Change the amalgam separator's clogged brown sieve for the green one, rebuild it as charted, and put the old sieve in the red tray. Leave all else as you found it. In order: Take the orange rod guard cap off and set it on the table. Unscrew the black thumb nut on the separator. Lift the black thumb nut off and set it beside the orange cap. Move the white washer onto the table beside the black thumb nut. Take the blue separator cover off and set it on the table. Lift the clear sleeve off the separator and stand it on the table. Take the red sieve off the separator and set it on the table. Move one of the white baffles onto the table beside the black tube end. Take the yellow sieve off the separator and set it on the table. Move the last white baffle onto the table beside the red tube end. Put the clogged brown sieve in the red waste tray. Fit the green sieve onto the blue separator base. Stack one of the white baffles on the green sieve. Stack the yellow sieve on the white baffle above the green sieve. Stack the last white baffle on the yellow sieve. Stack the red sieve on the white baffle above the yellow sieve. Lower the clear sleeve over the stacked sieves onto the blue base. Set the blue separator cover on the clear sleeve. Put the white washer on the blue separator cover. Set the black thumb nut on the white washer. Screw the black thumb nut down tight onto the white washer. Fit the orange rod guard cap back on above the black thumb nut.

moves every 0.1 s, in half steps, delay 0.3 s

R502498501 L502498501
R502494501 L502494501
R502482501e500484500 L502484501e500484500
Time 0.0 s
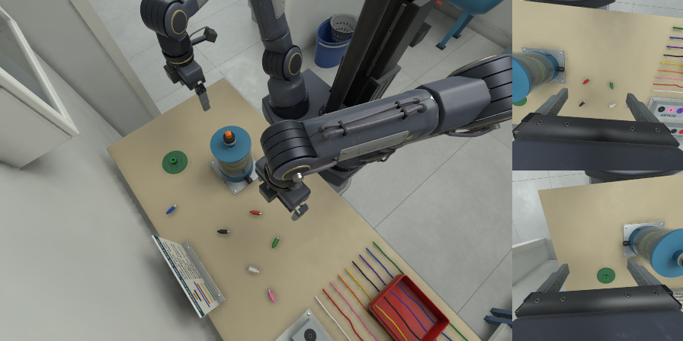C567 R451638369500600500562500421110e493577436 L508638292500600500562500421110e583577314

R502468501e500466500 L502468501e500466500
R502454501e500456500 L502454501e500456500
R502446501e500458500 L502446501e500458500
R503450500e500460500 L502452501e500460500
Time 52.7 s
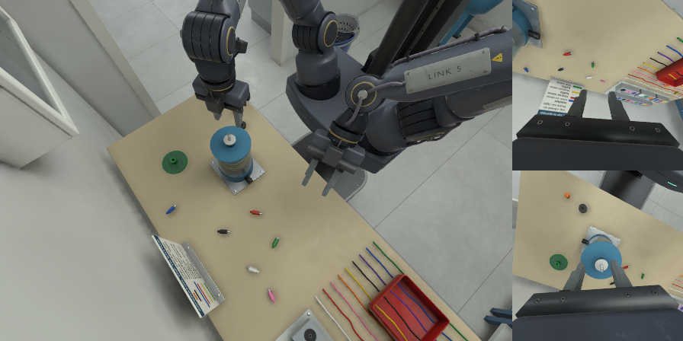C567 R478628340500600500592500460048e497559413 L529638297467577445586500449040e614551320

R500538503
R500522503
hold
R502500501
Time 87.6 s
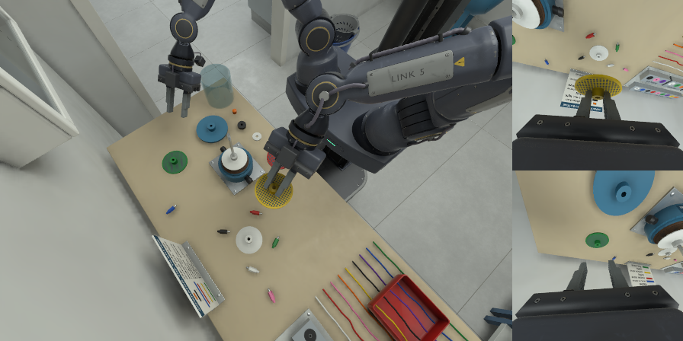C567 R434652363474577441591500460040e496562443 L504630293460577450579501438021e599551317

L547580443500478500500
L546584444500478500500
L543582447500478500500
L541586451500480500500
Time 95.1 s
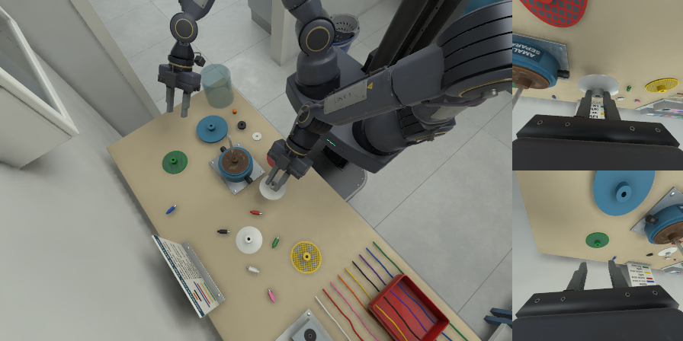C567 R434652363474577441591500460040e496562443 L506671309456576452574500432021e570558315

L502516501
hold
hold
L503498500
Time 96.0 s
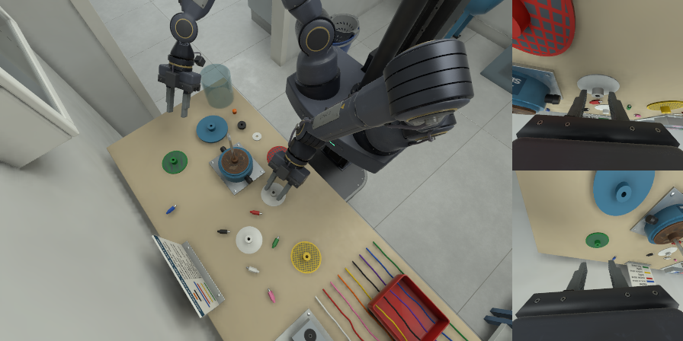C567 R434652363474577441591500460040e496562443 L507683308456577453574500433040e557568312

L509438529500502500500
L498426543500506500500
L479430559500512500500
L459442569500518500500
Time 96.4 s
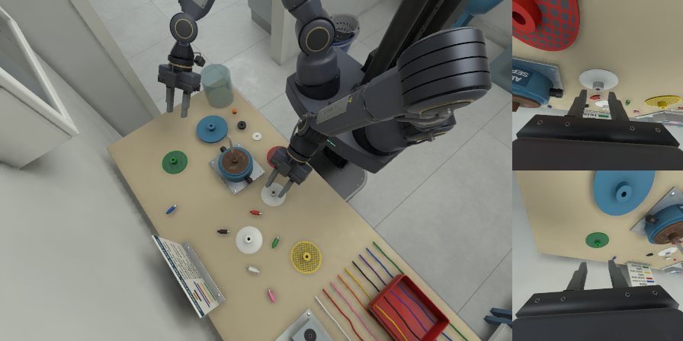C567 R434652363474577441591500460040e496562443 L508678310456577453574500433040e560565313

L451450573500520500500
L449450574500520500500
L445460569500518500500
L442474559500518500500
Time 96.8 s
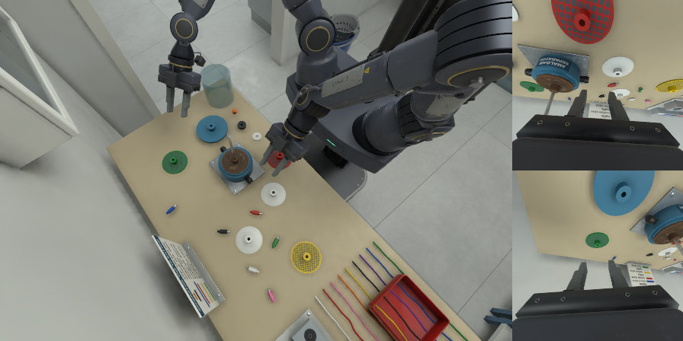C567 R434652363474577441591500460040e496562443 L501664324452577458566500425040e569558319

L442502535500514500500
L446530506499508502500
L450552483
L457560474
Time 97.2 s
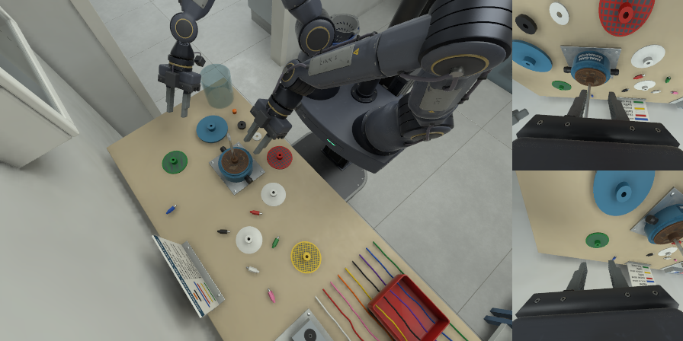C567 R434652363474577441591500460040e496562443 L489657337447577464556500417040e567557323

L468550476
L479536482502500501500
L490518490
hold
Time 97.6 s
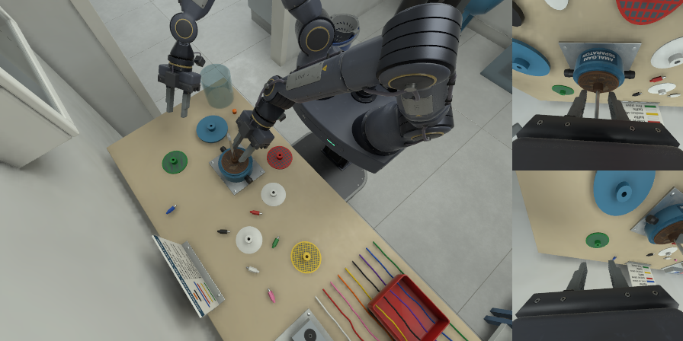C567 R434652363474577441591500460040e496562443 L478668334446577465554499416040e555565324

hold
L503498500500500500460
hold
hold
hold
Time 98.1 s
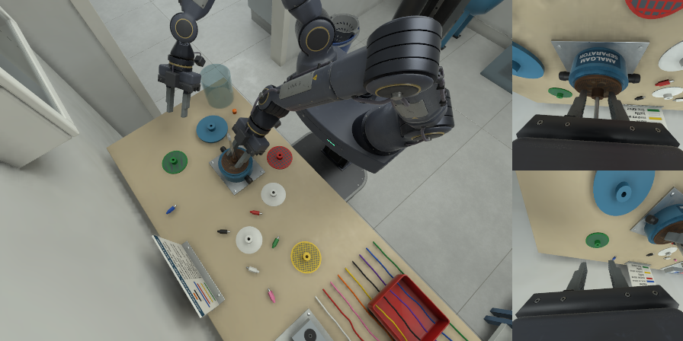C567 R434652363474577441591500460040e496562443 L476671332446577465554500416040e551568323

hold
hold
hold
hold
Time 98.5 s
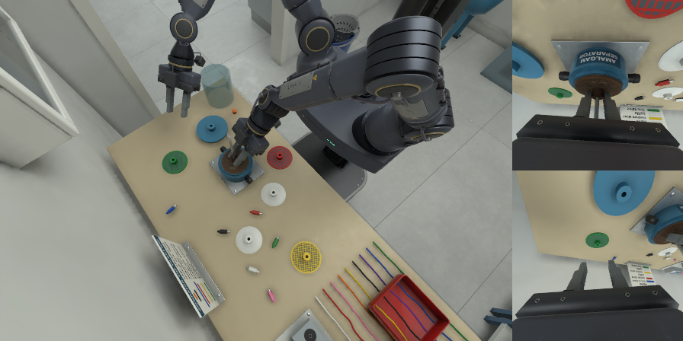C567 R434652363474577441591500460040e496562443 L476672332446577465554500416021e551568323

L503476500
L503450500
L502422501
L502402501
L503390500
L504392498
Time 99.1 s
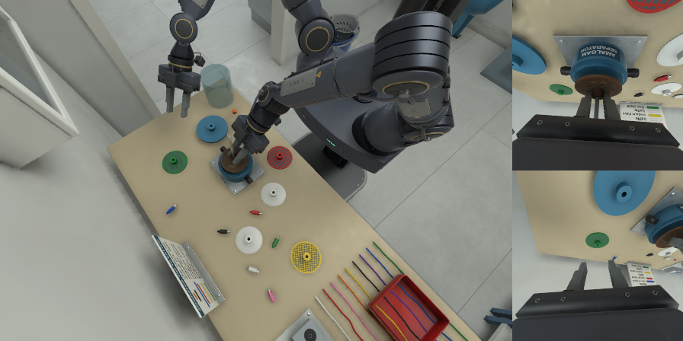C567 R434652363474577441591500460040e496562443 L476667332446577466554500416021e554566323

L501394498
L503398500
L510416493500498500500
L521440481500494500500
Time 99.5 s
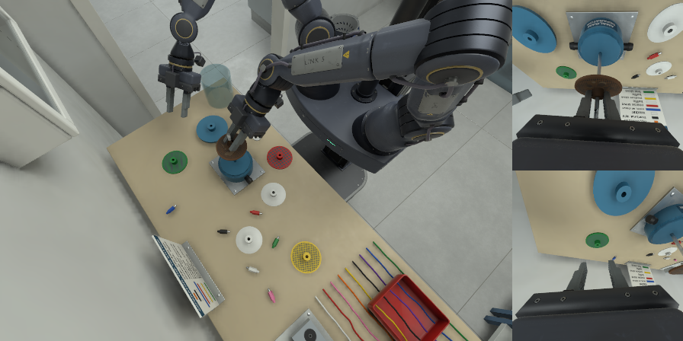C567 R434652363474577441591500460040e496562443 L476647332446577466554500416021e567558321

L545470459499486502500
L565492438499480502500
L579500426500476500500
L584500422500474500500
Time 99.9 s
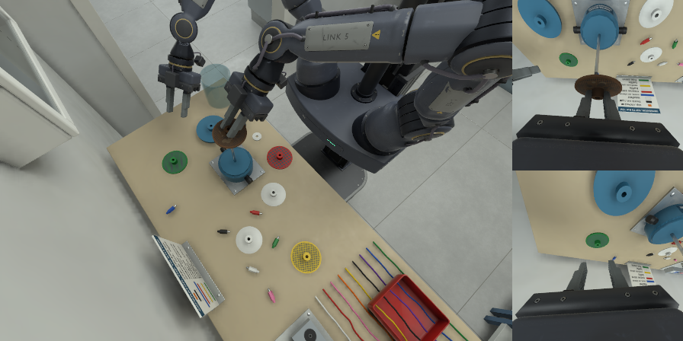C567 R434652363474577441591500460040e496562443 L477628331447577465555500416021e576555320

L585502421500474500500
L585502424500474500500
L585502424498474499500
L585504424498474499500
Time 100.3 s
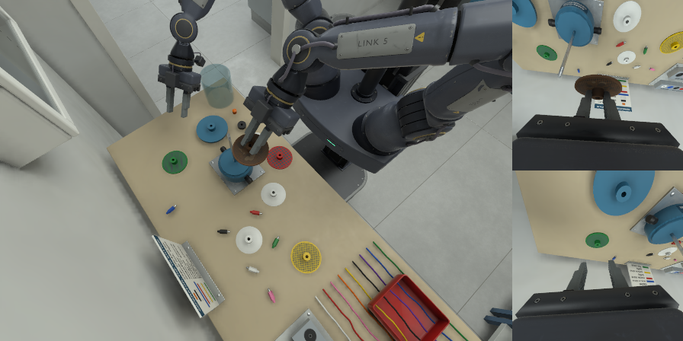C567 R434652363474577441591500460040e496562443 L493626316453576456569501427021e590552318

L584510422500472500500
L583514424500472500500
L581518426500472500500
L581522426500472500500
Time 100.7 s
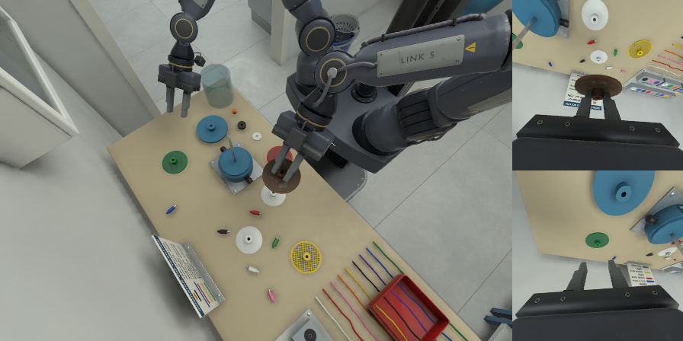C567 R434652363474577441591500460040e496562443 L511627299462576448581500442021e604551318

L581526426500472500500
L581530426498472499500
L578534431498472499500
L578536431500472500500
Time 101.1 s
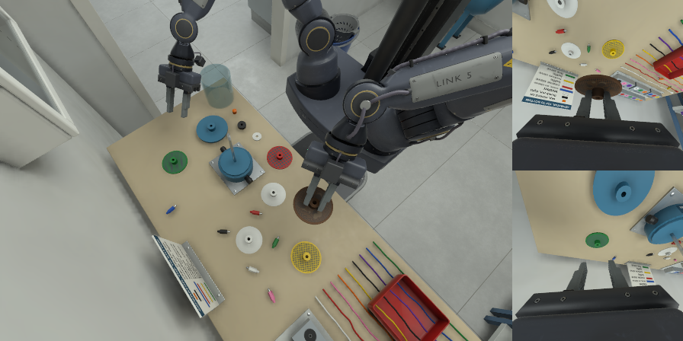C567 R434652363474577441591500460040e496562443 L526630284472576442590501457021e614551319

L579536429500472500500
L580536427500472500500
L578536431500472500500
L577536432500472500500
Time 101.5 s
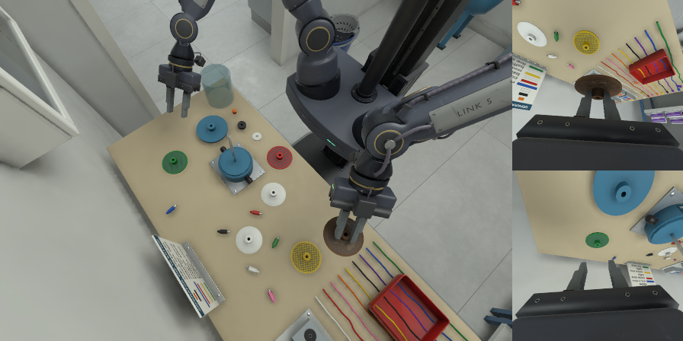C567 R434652363474577441591500460040e496562443 L543637268485576437597500477021e617551319

L579536429500470500500
L578534431500472500500
L579536432498472499500
L579536432498472499500
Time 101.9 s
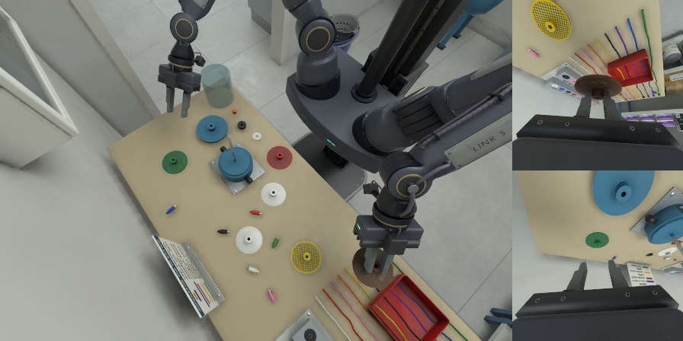C567 R434652363474577441591500460040e496562443 L562647251501577436600500501021e615552317

L577538432500472500500
L570540437500474500500
L554546453500480500500e472524450
L530548475499488502500
